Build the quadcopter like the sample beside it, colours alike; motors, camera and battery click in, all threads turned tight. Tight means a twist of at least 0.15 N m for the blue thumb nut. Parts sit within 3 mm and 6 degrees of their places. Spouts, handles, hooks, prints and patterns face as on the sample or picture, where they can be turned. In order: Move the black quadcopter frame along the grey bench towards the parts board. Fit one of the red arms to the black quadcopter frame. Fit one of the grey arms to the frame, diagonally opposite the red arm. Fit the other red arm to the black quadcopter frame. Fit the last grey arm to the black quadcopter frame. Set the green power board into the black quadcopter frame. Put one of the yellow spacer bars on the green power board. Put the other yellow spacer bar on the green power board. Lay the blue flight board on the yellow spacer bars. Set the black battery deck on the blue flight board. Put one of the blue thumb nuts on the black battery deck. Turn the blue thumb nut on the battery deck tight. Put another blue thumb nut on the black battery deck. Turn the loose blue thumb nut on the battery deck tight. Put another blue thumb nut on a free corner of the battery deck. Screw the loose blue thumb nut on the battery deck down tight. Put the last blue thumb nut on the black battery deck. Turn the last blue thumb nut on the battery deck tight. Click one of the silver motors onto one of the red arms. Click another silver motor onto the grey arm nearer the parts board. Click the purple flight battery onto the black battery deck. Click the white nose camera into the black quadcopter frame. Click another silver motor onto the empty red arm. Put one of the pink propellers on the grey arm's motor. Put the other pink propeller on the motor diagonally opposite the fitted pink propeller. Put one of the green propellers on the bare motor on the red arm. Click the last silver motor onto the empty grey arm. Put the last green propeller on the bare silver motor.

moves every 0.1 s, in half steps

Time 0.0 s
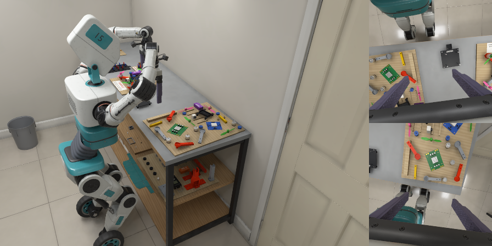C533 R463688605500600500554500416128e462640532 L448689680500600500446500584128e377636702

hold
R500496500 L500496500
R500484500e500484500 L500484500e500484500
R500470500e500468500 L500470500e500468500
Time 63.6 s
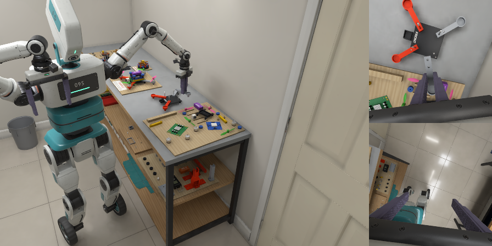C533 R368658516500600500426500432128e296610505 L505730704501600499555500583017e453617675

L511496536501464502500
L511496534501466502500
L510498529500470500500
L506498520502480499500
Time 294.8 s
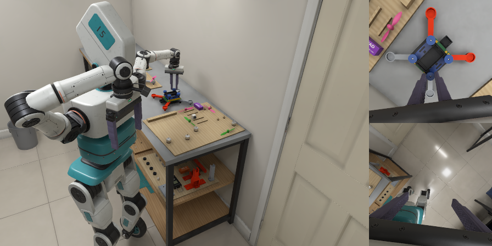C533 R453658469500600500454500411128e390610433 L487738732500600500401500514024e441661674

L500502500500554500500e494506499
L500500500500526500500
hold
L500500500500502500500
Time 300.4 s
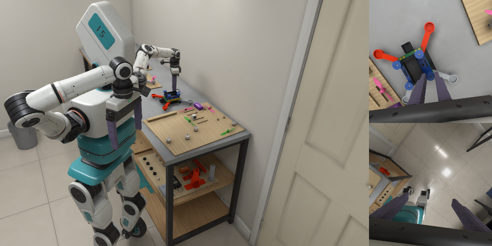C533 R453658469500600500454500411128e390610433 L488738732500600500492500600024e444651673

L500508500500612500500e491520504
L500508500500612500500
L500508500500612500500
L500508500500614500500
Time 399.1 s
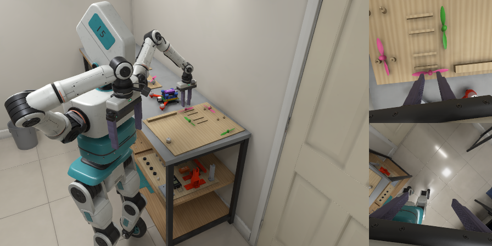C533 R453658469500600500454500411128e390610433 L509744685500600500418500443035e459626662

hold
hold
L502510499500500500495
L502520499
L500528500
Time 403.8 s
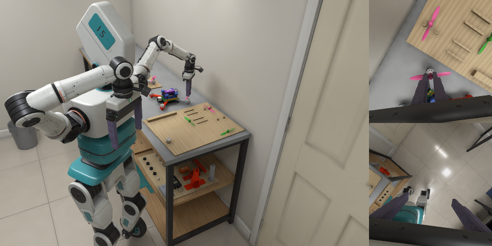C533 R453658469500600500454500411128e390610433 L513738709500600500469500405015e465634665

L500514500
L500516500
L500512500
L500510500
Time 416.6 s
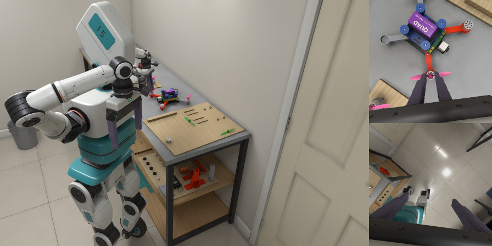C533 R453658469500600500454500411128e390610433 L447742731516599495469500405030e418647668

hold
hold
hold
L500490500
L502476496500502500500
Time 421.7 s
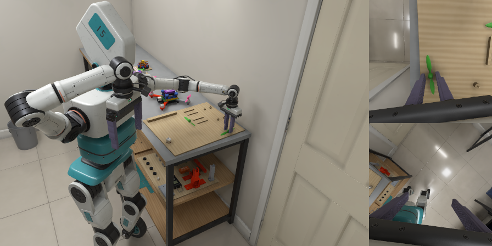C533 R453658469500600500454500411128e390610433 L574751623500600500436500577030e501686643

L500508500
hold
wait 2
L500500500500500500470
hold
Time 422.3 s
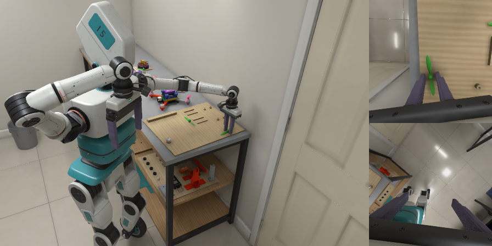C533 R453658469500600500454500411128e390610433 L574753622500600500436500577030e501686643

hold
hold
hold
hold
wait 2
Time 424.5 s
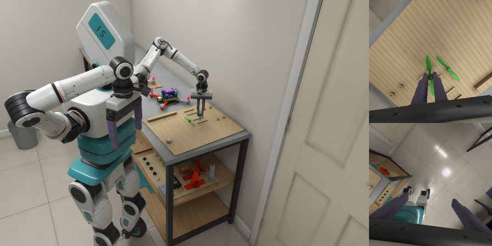C533 R453658469500600500454500411128e390610433 L530741649501600500400501500015e467637665

L435494540499464503500
L434496541501464502500
L434496541500464500500
L434494541500464500500
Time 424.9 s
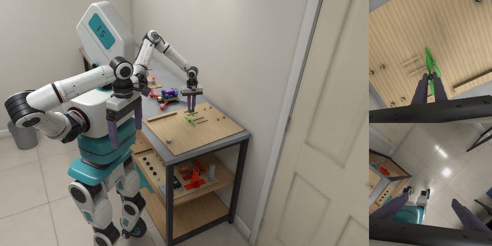C533 R453658469500600500454500411128e390610433 L515740658501600500404501473015e457627664

L434494541501464502500
L435496540499462503500
L435496540498462501500
L434496541500464500500
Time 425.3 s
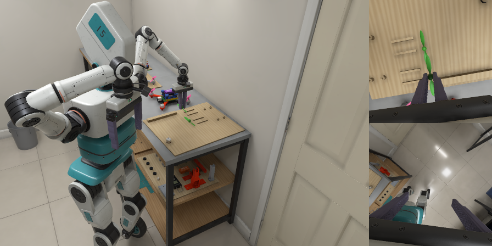C533 R453658469500600500454500411128e390610433 L503739666500600499414500450015e447621661

L434494541501464502500
L434496538501464502500
L435496540501464502500
L434496541500462500500
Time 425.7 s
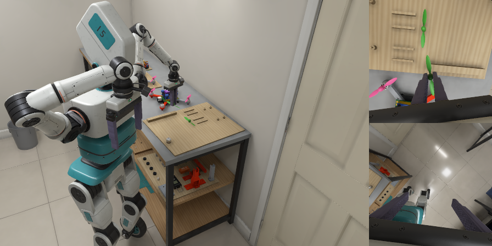C533 R453658469500600500454500411128e390610433 L486738676500600500433500425015e438617658

L434494541500462500500e454496490
L435494540501464502500e462494490
L437496536499466503500e499476481
L442498535498468501500e535462473
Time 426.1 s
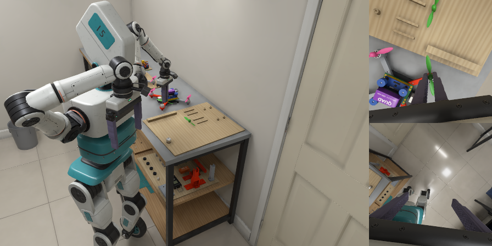C533 R453658469500600500454500411128e390609433 L472737684500600499456499410015e432614655

L454496532501474502500e537470477
L467496523503480501500e523482487
L480498514502488499500e513490494
L488500508500494500500e506496498
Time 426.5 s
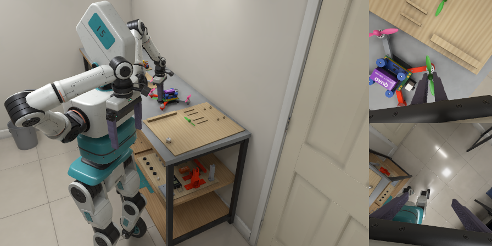C533 R453658469500600500454500411128e390609433 L466736688500600500468500405015e437609652

Le502500499
hold
hold
hold
L509502496
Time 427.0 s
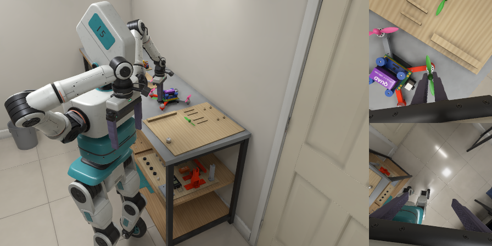C533 R453658469500600500454500411128e390610433 L466736688500600500469500405015e437609652

L517504493
L516510491
L511514495
L504514499
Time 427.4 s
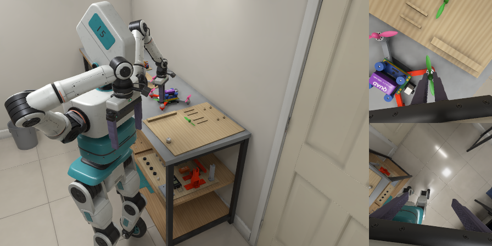C533 R453658469500600500454500411128e390610433 L469738687500600500469500405015e440610653

L501514502
L500514500
L502514499
L500516500
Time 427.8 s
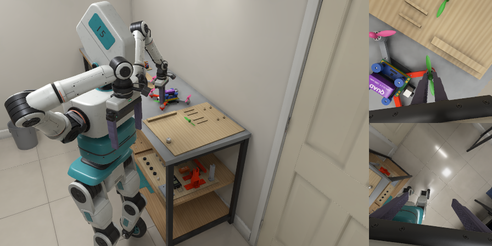C533 R453658469500600500454500411128e390610433 L469741687500600500469500405015e442612654

L500518500
L500520500
L500522500
L500526500
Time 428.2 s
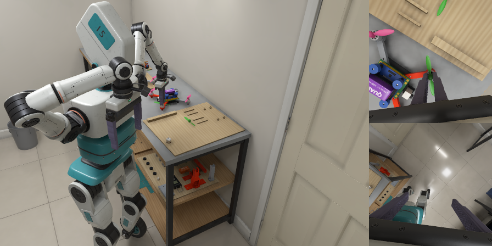C533 R453658469500600500454500411128e390610433 L469744687500600500469500405015e443614656

L499526498
L500518500
L500508500
L499504498
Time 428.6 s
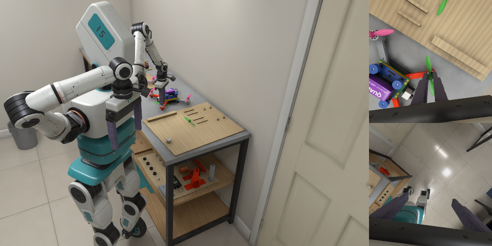C533 R453658469500600500454500411128e390610433 L469744687500600500469500405015e443613656

L499500498
hold
hold
L500500500500500500526
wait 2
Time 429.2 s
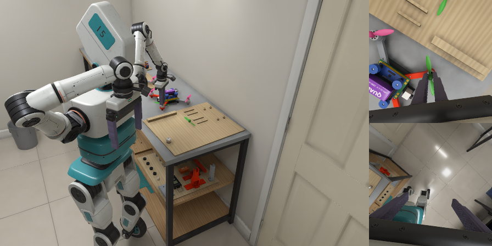C533 R453658469500600500454500411128e390610433 L469744687500600500469500405015e443613655

hold
hold
hold
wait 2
L500488500
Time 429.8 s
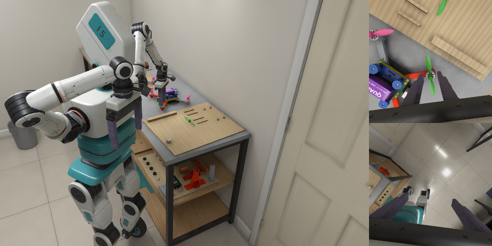C533 R453658469500600500454500411128e390610433 L469744687500600500469500405041e442613655

L500474500
L499456498
L499446498e506466467
L499450498498500501500e548458457
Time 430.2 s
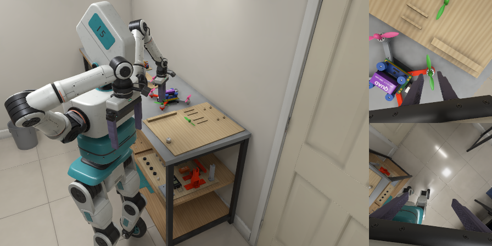C533 R453658469500600500454500411128e390610433 L469735687500600500469500405041e441608650

L502464499e577466457
L503478501e565480467
L501488502e538490481
Le516496491
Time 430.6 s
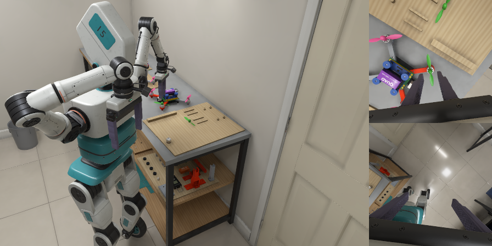C533 R453658469500600500454500411128e390610433 L469729687500600500469500405041e454603643

hold
L500500500
hold
B500500499
B500500492
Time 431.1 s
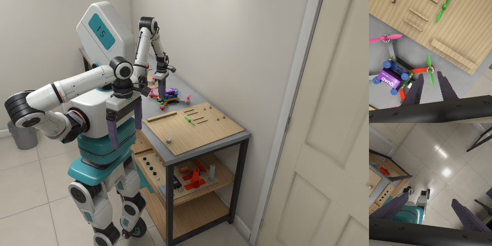C533 R453658469500600500454500411128e390610433 L469729687500600500469500405041e455603643

B500500478
L502500499 B500500462
R499500498 B500500449
L502500499 B500500439
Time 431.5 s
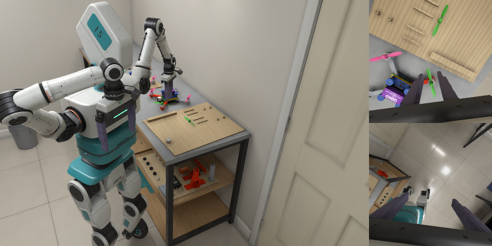C533 R445658465500600500445500416128e378610436 L483729680500600500459500409041e464603637

R497500499 L502500499 B500500433
B500500430
B500500432
B500500437
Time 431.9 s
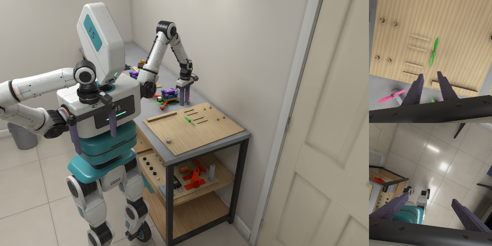C533 R426658458500600500429500429128e355610443 L509729660499600500441500419041e482603623

B500500446
B500500458
R502500499 L498500501 B500500473
B500500488
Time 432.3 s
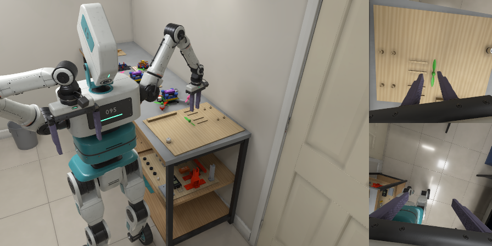C533 R414658456500600500420500439128e341610451 L522729645499600500431500428041e491603612

R503500501 L499500503 B495500498
B484500501
B471500501
B460500500
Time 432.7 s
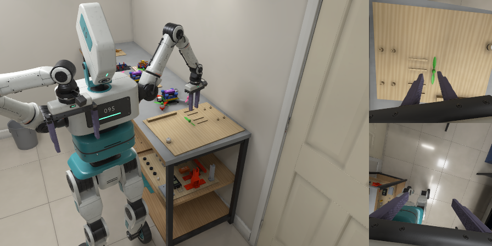C533 R411658460500600500420500440128e338610456 L519729650499600500431500428041e487603617

B451500499
B444500499
B439500500
B436500500
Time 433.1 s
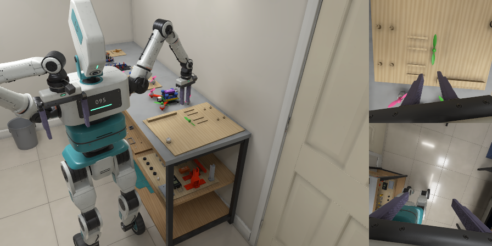C533 R398658477500600500420500440128e323610475 L507729666499600500430500428041e473603636

B436500499
B439500499
L500500500 B444500500
B450500500
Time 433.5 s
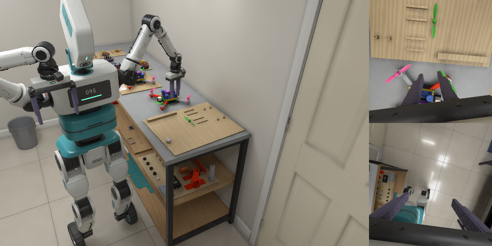C533 R379658502500600500420500440128e307610497 L488729691500600500430500428041e456603657

B459500500
B470500500
B482500500
hold
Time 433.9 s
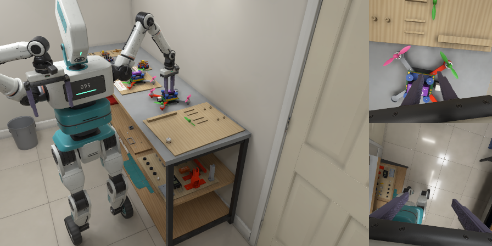C533 R370658513500600500420500440128e298610508 L480729702500600500430500428041e448603669

hold
hold
hold
hold
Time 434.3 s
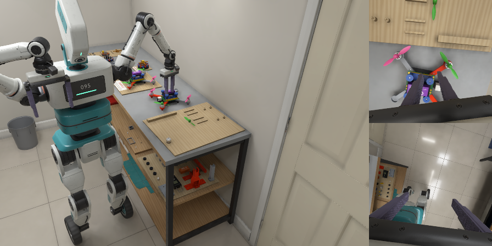C533 R371658512500600500420500440128e298610508 L480729702500600500430500428041e448603668

hold
hold
L502500499
L511500498
L524498496
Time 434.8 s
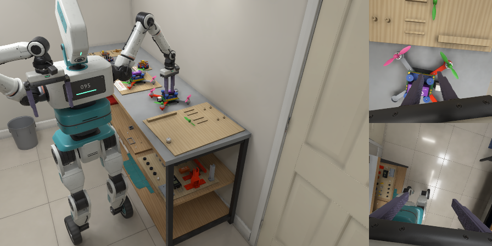C533 R371658513500600500420500440128e298610508 L481729702500600500430500428041e448603668

L545496491
L566496486
L585494485
L597494482500498500500
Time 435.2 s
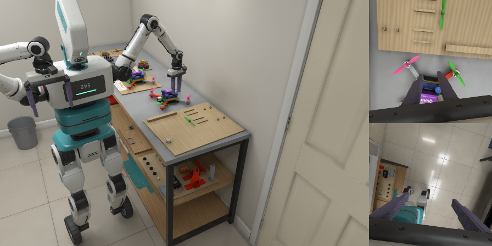C533 R371658513500600500420500440128e298610508 L494728699499600500430499428041e456606666

L603494480
L606492481
L606492481
L601494477e550540485
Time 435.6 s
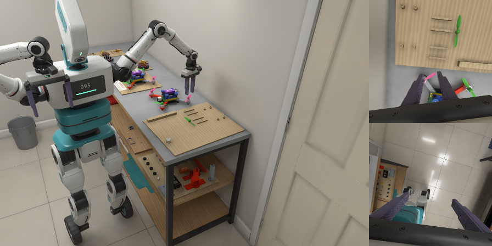C533 R371658513500600500420500440128e298610508 L517726695499600500431499428041e467613664

L585496458499498498500
L563500437
L518506420
L476512409
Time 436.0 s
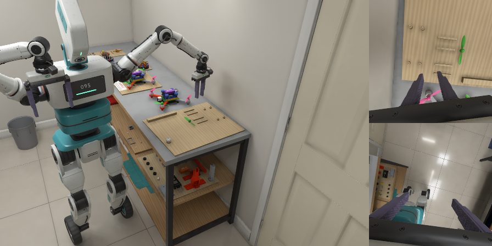C533 R371658513500600500420500440128e298610508 L530727682499600500432499427041e474617658

L456512404
L450514406e482460446
L451514408500498500500e484466448
L451514408e480472468
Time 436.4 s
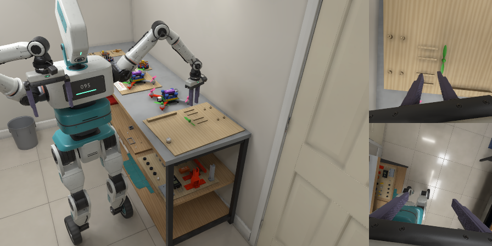C533 R371658513500600500420500440128e298610508 L520730662500600500432500426041e470608646

L450514406e477478484
L452514406e482482491
L452514406e486488500
L452514406e490492507
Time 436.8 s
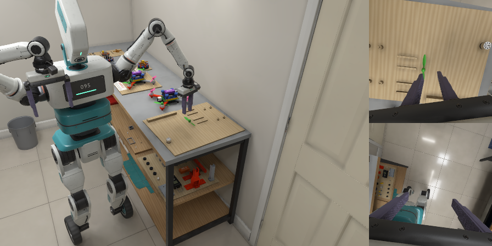C533 R371658513500600500420500440128e298610508 L509733641500600501432500426041e466604643

L452514406e495498503
L452514406e502502496
L451514408e508504487
L451514408e514506481
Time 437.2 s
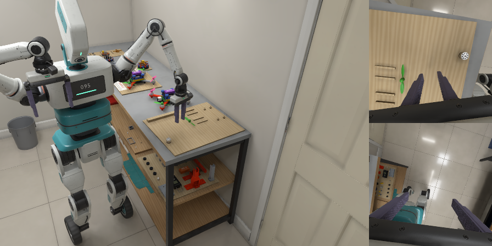C533 R371658513500600500420500440128e298610508 L498736621500600501432500427041e466604641

L452514406e517510476
L455514410e520514472
L458512422498496501500e519516475
L465510435e517516479
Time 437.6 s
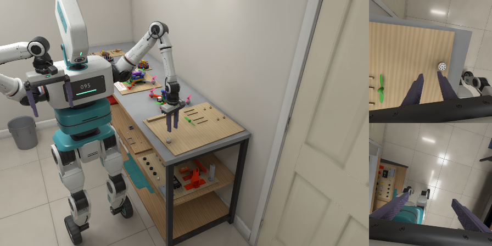C533 R371658513500600500420500440128e298610508 L489739601500600501433500426041e470607634

L474508452e515514487
L483506468e514512495
L491504480e511510502
L495502489e509508506
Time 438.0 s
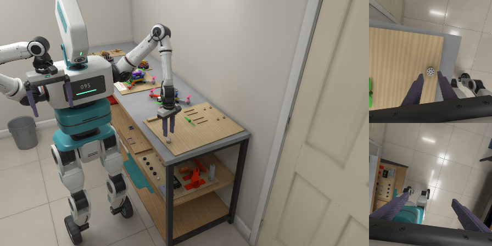C533 R371658513500600500420500440128e298610508 L484740593500600500433500426041e472609631

Le505504507
hold
L500500500
hold
L500502500
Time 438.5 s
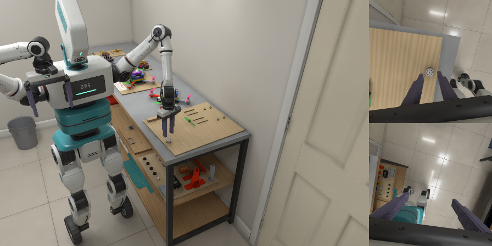C533 R371658513500600500420500440128e298610508 L484740593499600500433499426041e473610632

L501508502e506506501
L504518502e513514501
L503530501e521524495
L500540500e526530492
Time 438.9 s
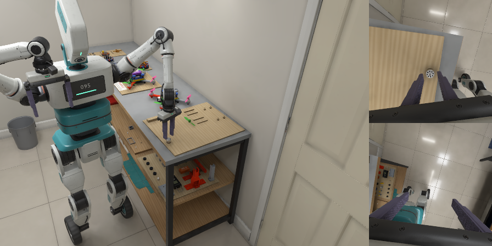C533 R371658513500600500420500440128e298610508 L484745593499600500433500426041e476613631

L500536500e522526492
L500526500e515520494
L500514500e512514499
L500508500e508510504
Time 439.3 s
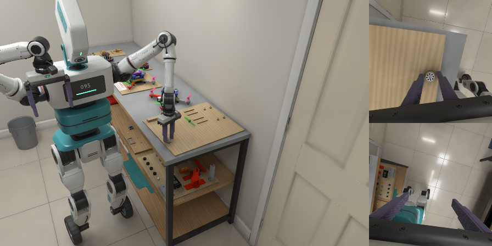C533 R371658513500600500420500440128e298610508 L484750593499600500433500426041e480618630

Le503506505
hold
L500500500
hold
L500500500499500498460
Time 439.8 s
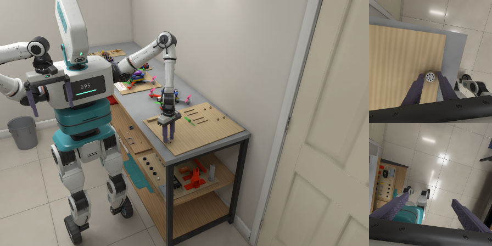C533 R371658513500600500420500440128e298610508 L484751593499600500433500426041e480618631

hold
L500500500500500500500
hold
hold
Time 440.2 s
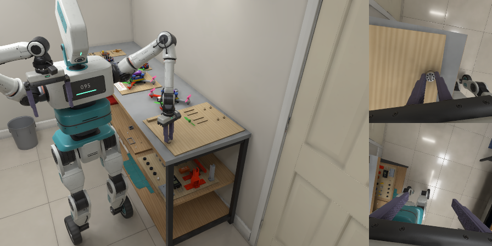C533 R371658513500600500420500440128e298610508 L484751593500600500433500426026e480618631

hold
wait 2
Le509510516
Le518526541
L500500500e521538556
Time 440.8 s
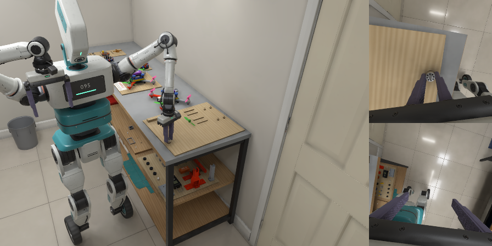C533 R371658513500600500420500440128e298610508 L484751593500600500433500426026e482621635

Le520546561
Le519550562
Le518558558
Le515562553
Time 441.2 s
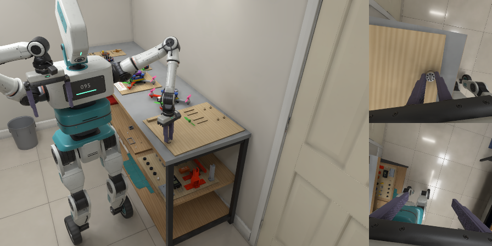C533 R371658513500600500420500440128e298610508 L484751593500600500433500426026e486632648

Le511564551
Le507564546
Le505562538
L500498500e502552530
